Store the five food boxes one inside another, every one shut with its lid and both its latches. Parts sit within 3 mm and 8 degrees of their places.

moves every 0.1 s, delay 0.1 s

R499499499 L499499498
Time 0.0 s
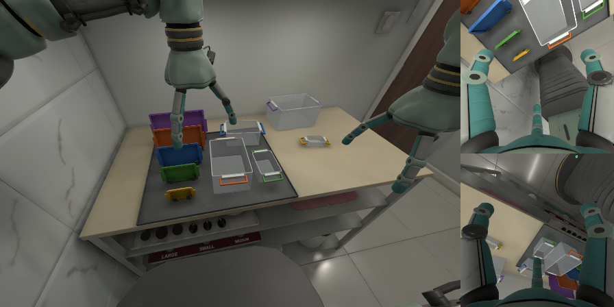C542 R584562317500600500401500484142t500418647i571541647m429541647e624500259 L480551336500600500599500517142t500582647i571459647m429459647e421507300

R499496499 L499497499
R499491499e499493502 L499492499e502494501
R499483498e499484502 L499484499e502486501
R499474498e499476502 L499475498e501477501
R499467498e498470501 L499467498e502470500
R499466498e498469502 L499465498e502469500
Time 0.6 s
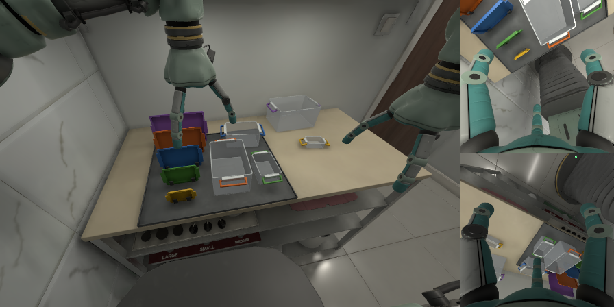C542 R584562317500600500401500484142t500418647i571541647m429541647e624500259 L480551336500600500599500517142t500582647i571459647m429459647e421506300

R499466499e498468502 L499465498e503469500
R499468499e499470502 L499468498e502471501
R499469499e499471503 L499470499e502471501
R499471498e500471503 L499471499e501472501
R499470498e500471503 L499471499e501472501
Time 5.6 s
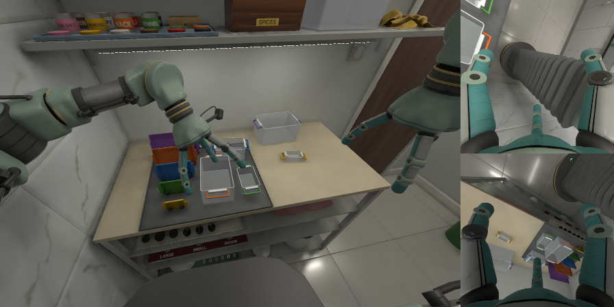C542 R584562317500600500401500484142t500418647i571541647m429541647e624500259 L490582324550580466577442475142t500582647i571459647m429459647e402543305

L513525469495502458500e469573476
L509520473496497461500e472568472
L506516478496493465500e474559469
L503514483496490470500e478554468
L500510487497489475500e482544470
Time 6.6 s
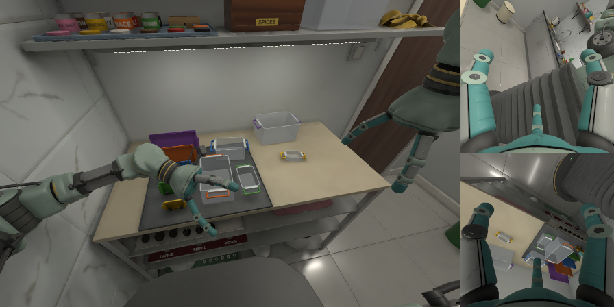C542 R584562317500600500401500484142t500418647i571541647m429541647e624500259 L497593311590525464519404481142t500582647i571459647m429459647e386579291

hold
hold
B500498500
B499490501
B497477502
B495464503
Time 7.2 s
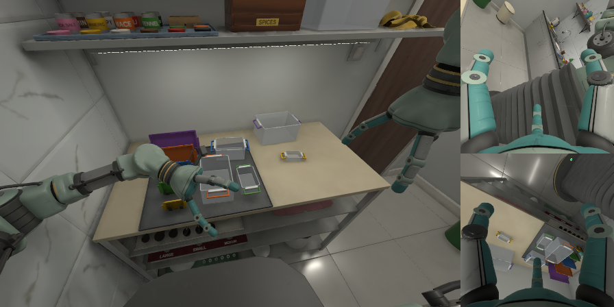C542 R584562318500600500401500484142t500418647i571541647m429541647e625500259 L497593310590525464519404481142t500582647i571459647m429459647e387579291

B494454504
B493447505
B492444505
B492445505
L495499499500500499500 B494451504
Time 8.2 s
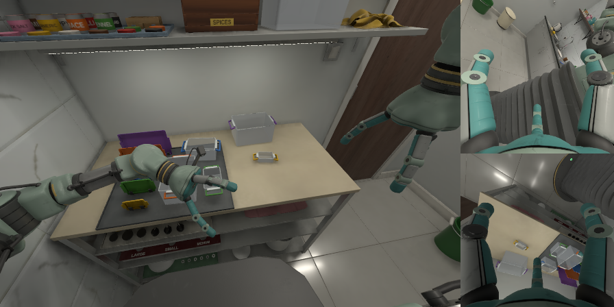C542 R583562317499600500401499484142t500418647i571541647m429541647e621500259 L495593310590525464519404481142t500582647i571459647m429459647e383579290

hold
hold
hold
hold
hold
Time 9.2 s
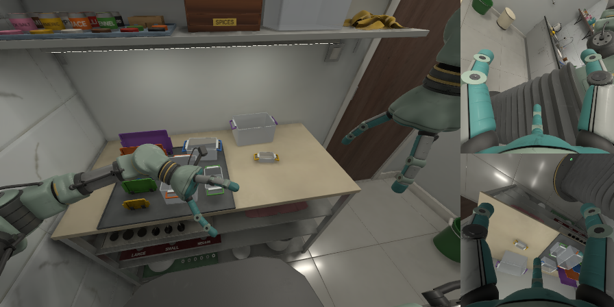C542 R584562317500600500401500484142t500418647i571541647m429541647e624500259 L497593310590524464519404481142t500582647i571459647m429459647e386579291

hold
hold
L499499498500500499500
L500499496500500498500
L501499495500500497500
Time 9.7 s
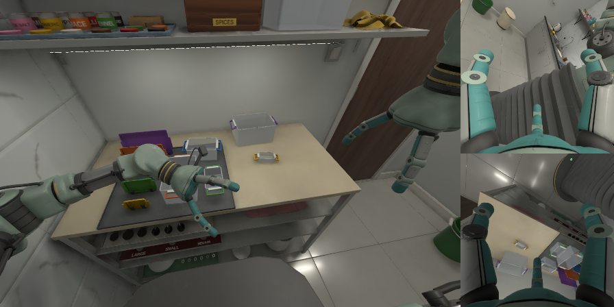C542 R584562317500600500401500484142t500418647i571541647m429541647e624500259 L497593310590524464519404481142t500582647i571459647m429459647e386579291

L502498493500500496500e503515496
L503498492501501495500e504520495
L504498490501501493500e504525492
L504498489501500492500e505527491
L504498488500500491500e505530488
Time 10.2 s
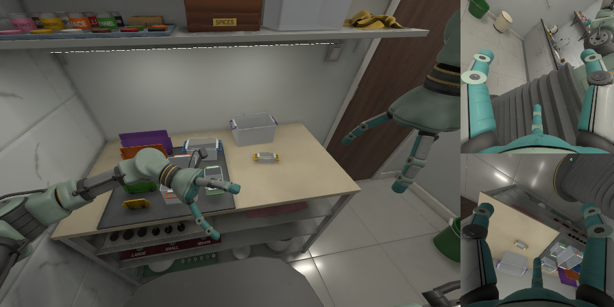C542 R584562317500600500401500484142t500418647i571541647m429541647e624500259 L498593308591520464513403480142t500582647i571459647m429459647e387584289

L503498488500499490500e506533485
L502498488501499489500e506536482
L501498488501497488500e507538479
L500498488501496487500e507540475
L498498488501495487500e508542471
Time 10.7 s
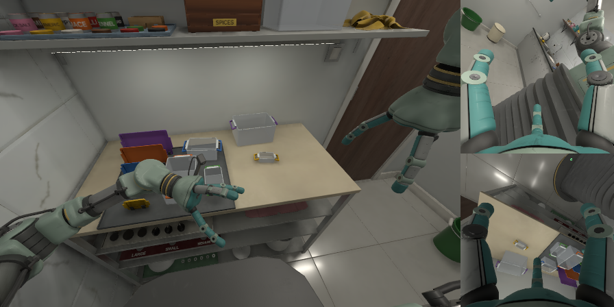C542 R584562317500600500401500484142t500418647i571541647m429541647e624500259 L500592304593507465500402480142t500582647i571459647m429459647e389597283

L496498489501494487500e509543467
L493500490502493487500e510543463
L490501490501491487500e511543458
L487503491501489487500e511541453
L484505492501487488500e511540448
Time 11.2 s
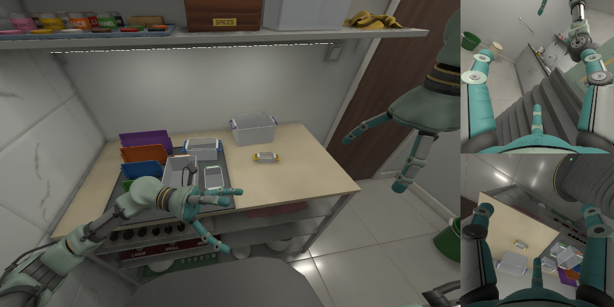C542 R584562318500600500401500484142t500418647i571541647m429541647e624500259 L498592301596491473485404477142t500582647i571459647m429459647e392614270

L481507492501486489500e512537445
L478510492500485491500e513534441
L476513492500484492500e514530438
L473515491499482494500e514526434
L471518490499481496500e514521432
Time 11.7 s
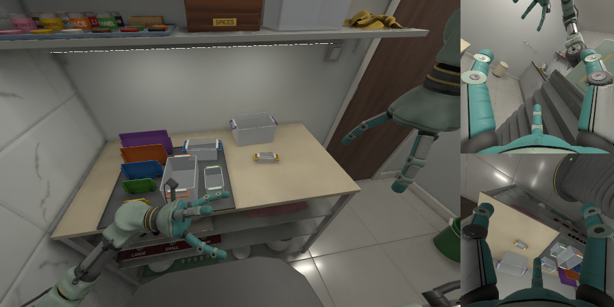C542 R584562318500600500401500484142t500418647i571541647m429541647e624500259 L491595299597478491476407473142t500582647i571459647m429459647e396628248

L468521489499480498500e514516430
L467523487498480500500e514511429
L465525484497480502500e514505429
L465527482496480504500e513500429
L464528479496481506500e513494430
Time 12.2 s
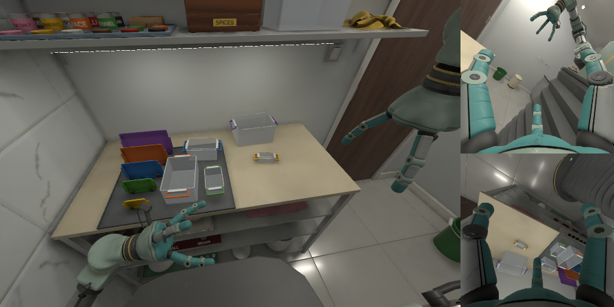C542 R584562318500600500401500484142t500418647i571541647m429541647e624500260 L479603296595475518482407469142t500582647i571459647m429459647e401634220

L464528477496481508500e512490432
L464527474495482509500e512485434
L464527472495483511500e511481437
L465526470494485512500e511477440
L466524469494486513500e510474444
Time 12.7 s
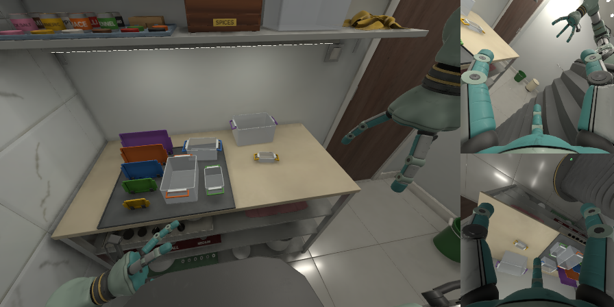C542 R584562318500600500401500484142t500418647i571541647m429541647e624500260 L465614288589487543499404472142t500582647i571459647m429459647e406630193

L467522468493487513500e509472448
L469520468493489513500e508471452
L471518468493490513500e508471457
L473515469493492513500e507470461
L475513470494493512500e506471465
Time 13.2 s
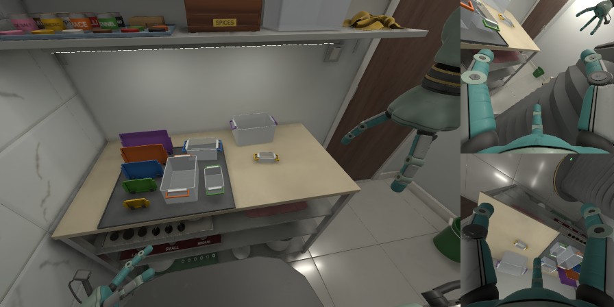C542 R584562318500600500401500484142t500418647i571541647m429541647e624500261 L452624277581507558521404483142t500582647i571459647m429459647e410619172

L477511472494494511500e505472470
L480509474494495511500e505474474
L483507477495496510500
L485505479496497509500
L487504483496498507500
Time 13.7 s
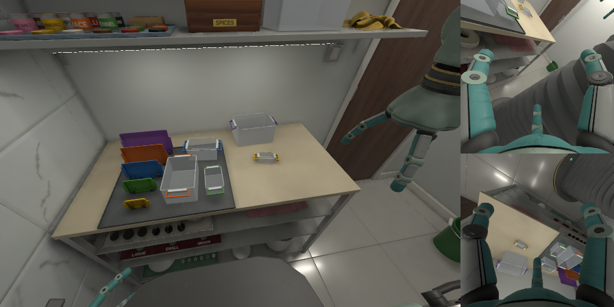C542 R584562318500600500401500484142t500418647i571541647m429541647e624500261 L443630266573524563537407493142t500582647i571459647m429459647e412609160

L490502486497498505500
L493501490498499504500
L496500494499499502500
hold
hold
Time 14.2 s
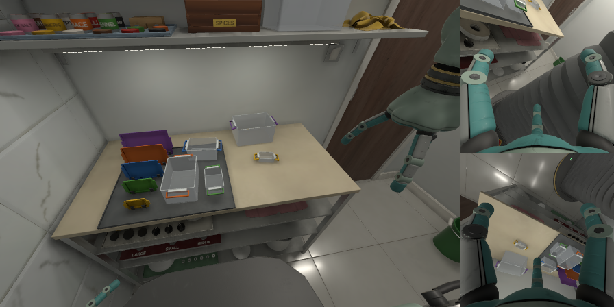C542 R584562318500600500401500484142t500418647i571541647m429541647e624500261 L439631261570532564544410498142t500582647i571459647m429459647e413603155

hold
hold
hold
L500499498
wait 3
L499499499
hold
R499500499500500501500
R498501500501500502500
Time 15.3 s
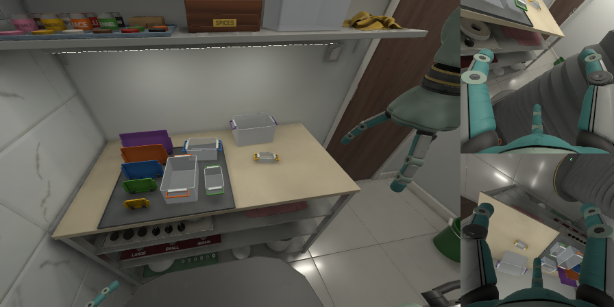C542 R584562318500600500401500484142t500418647i571541647m429541647e624500261 L439631261569532564544410498142t500582647i571459647m429459647e413602155

R498503501502500505500e504505498
R497504502502500507500 L500499499
R496505503503500509500e508510496
R495507505503499511500e509513496
R493508507504499512500e511516495
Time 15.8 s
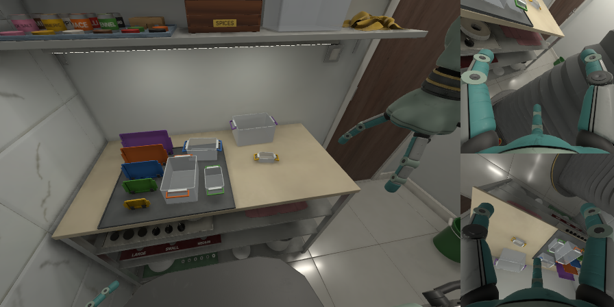C542 R583564319492600502402492483142t500418647i571541647m429541647e626503260 L439631261569532564544410498142t500582647i571459647m429459647e413602155

R492509508505500515500e512519495
R490509510506500517500e514522495
R488510511507501519500e515525494
R485509514508501521500e516528495
R483509516509502522500e516531496
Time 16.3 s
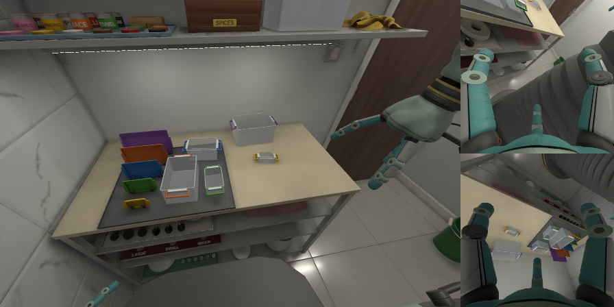C542 R579568324471595509406473482142t500418647i571541647m429541647e631510258 L439631261569532564544410498142t500582647i571459647m429459647e413602155

R481507518509502524500e516535499
R479506521510503526500e516538499
R477504523510504528500e515541501
R476502526511506529500e514543502
R475499529511507530500e512544505
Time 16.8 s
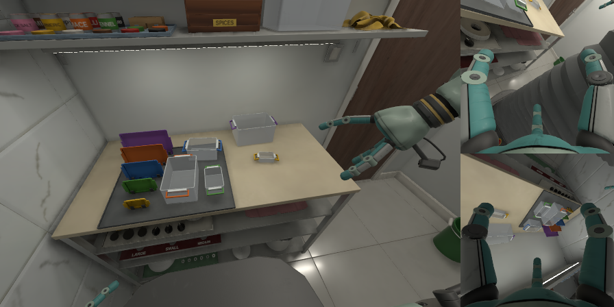C542 R570571332441578522419445480142t500418647i571541647m429541647e637523257 L439631261569532564544410498142t500582647i571459647m429459647e413602155

R474497532511508531500e510547509
R474496534511510531500e508550511
R475495537510511531500
R475494539508513531500
R475494541506514531500
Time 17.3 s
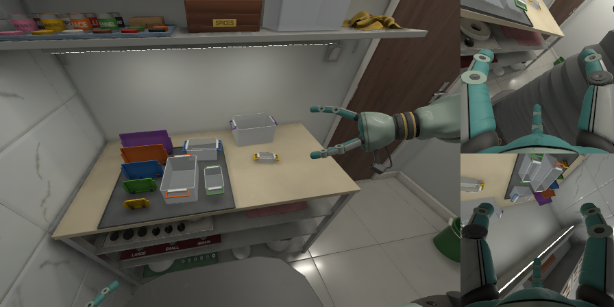C542 R560569346419544539446419478142t500418647i571541647m429541647e641542261 L439631261569533564544410498142t500582647i571459647m429459647e413602155

R475496543504515531500
R475499544503516529500e491548530
R473503544501517528500e487546533
R471507544498518525500e483540537
R467513543495518522500
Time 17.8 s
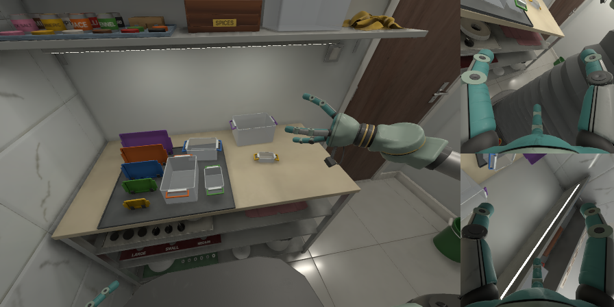C542 R551567362418511556475405481142t500418647i571541647m429541647e638562271 L439631261569533564544410498142t500582647i571459647m429459647e413602155

R464518542493517519500
R459523539491517515500e470531547
R455528534489516511500e466527548
R450534529488515506500e462521550
R447538523487514501500
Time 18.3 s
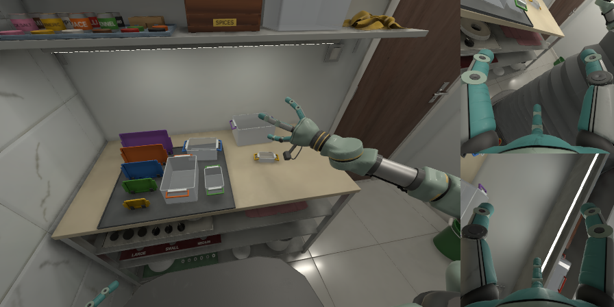C542 R536576381434497575499400495142t500418647i571541647m429541647e628575288 L439631261569533564544410498142t500582647i571459647m429459647e413602155

R444540517487513496500
R443541511487512491500e452504551
R443542504488511486500e450497550
R446540498489509482500e446490549
R451539494491508478500e445484546
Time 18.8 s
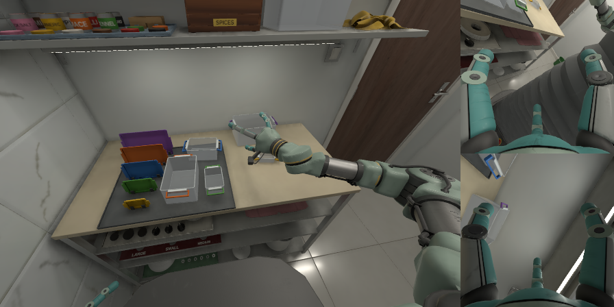C542 R514593387447515584492401513142t500418647i571541647m429541647e611580308 L439631260569533564544410498142t500582647i571459647m429459647e413602155

R460537492491508474500e443479543
R472535494490510473500e446476538
R488532499486512475500e450472532
R503529505482515481500e461473524
R514524508479517488500e471475517
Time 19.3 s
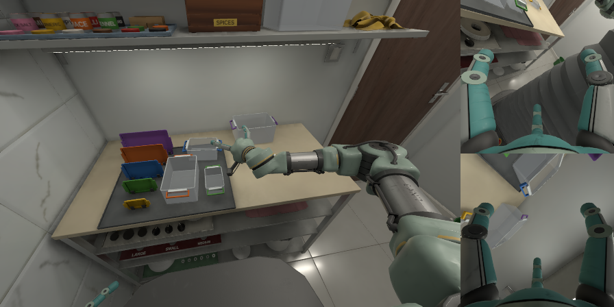C542 R502609386468542585464412530142t500418647i571541647m429541647e591573324 L439631260569532564544410498142t500582647i571459647m429459647e414602154

R521520508477519494500e479477512
R523516506476520497500e484479509
R523512504476520499500e485477508
R520509500477520501500e486478507
R518506497478520502500
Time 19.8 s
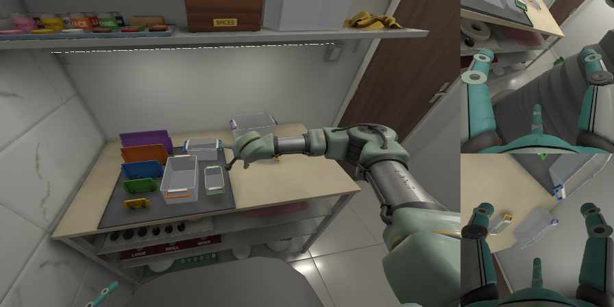C542 R510617389492568573469429563142t500418647i571541647m429541647e582564329 L439631260569532564544410498142t500582647i571459647m429459647e413602154

R515503494478519502500
R513499492479518503500
R510496490480517503500
R507494488482516504500e490482503 Le500501501
R504493487483515504500e489482503
